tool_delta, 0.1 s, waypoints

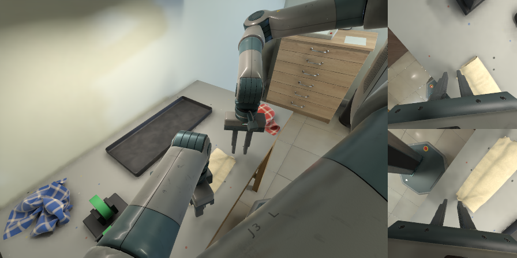R 148 548 473, 0 100 -1, -99 0 15, 32. L -19 548 255, 0 100 0, -40 0 92, 29. Base. Camera 1378, -3 67 74, 100 5 0

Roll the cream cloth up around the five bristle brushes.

R493506492500499520500 L508508492500500480504 B500500500
